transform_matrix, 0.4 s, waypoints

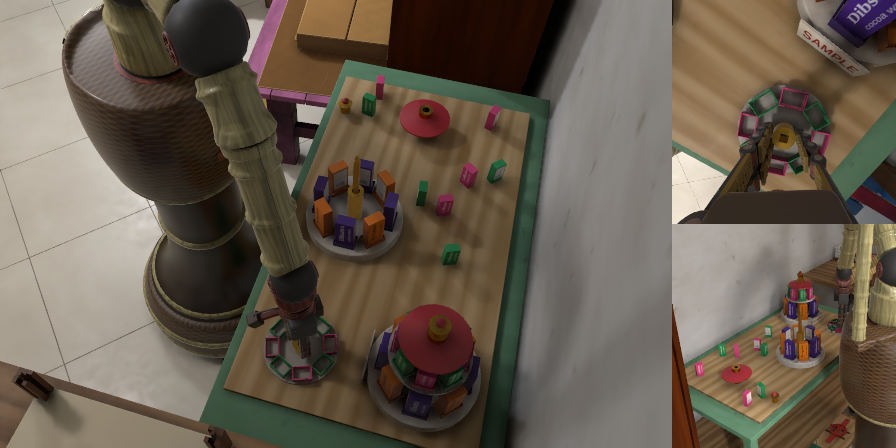R 595 -196 809, 0 0 -100, 87 -50 0, 35. Base. Camera 956 -513 1986, -35 42 -84, 76 65 0
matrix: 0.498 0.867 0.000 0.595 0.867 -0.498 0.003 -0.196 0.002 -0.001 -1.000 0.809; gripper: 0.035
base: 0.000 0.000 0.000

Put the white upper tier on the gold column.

matrix: 0.576 0.818 -0.005 0.565 0.818 -0.576 0.000 -0.111 -0.003 -0.004 -1.000 0.919; gripper: 0.031
